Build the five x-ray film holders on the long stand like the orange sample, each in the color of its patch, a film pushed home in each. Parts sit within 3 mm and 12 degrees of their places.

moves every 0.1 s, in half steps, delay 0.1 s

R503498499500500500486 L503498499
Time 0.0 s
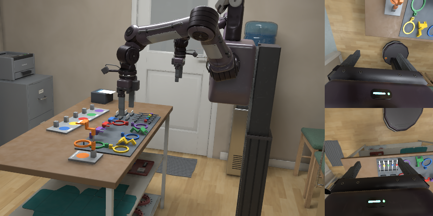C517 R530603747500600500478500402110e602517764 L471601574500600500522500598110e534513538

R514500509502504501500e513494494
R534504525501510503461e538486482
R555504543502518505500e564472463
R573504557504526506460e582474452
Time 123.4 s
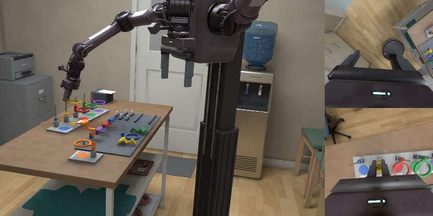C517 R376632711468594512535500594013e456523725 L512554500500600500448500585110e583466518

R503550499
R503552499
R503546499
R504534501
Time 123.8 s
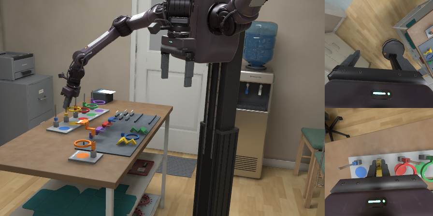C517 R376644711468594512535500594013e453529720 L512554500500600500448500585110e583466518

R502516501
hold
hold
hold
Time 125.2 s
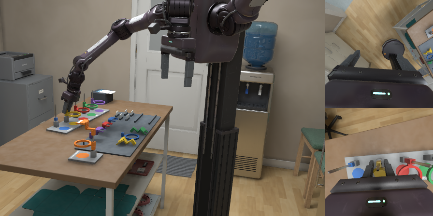C517 R376649711468594512535500594030e452532717 L512554500500600500448500585110e583466518

R509410499
R522406491
R555436475500498500500
R589474457500496500500
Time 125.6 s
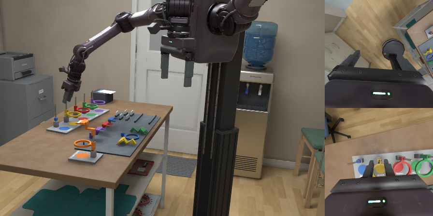C517 R377634711468594512535500594030e457522726 L512554500500600500448500585110e583466518

R603496447500496500500
R606504446500496500500
R605508448500496500500
R607510448498496499500
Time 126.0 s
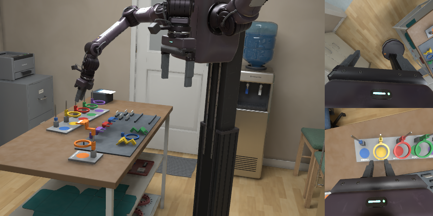C517 R399628700467594511532500595030e464515733 L512554500500600500448500585110e583466518

R607514448498494499500
R605516448
R603518447500496500500
R603522447500496500500
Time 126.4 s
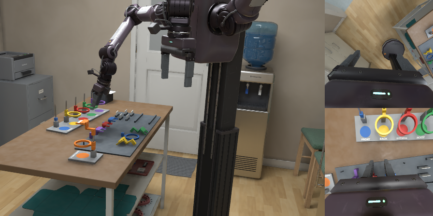C517 R422631688467594509529501596030e466514735 L512554500500600500448500585110e583466518

R605526448501496498500
R603526449500496500500
R602528451500496500500e475544474
R597530453500496500500
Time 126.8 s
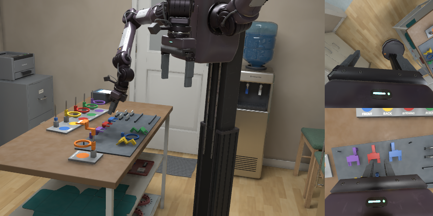C517 R445637676467594509526500597030e463521732 L512554500500600500448500585110e583466518

R575540461500496500500
R555550475
R525550488500498500500
R505544498
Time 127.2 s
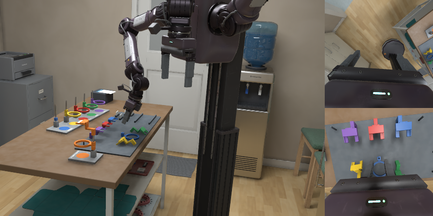C517 R462646667466594508524500597030e459533724 L512554499500600500448500585110e583466518

R497524501
hold
R501500503
hold
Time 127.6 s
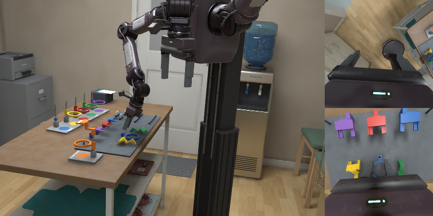C517 R462652667466594508523500597030e458537722 L512554500500600500448500585110e583466518

R501502503
R494516506
R487532508
R487536508500498500500
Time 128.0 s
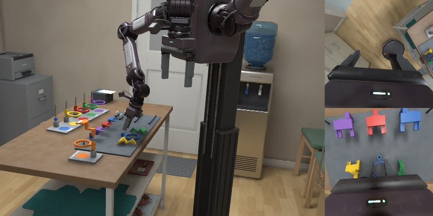C517 R461654667466594508523500597030e458537721 L512554499500600500448500585110e583466518

R492532506
R494526504
R494520504
R497512503
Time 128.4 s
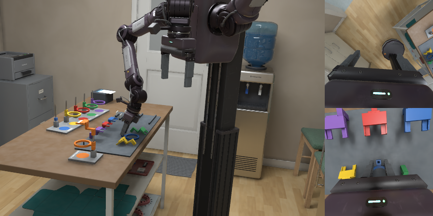C517 R459661668466594508522500598030e458540719 L512554500500600500448500585110e583466518

hold
hold
R500498500500500500470
hold
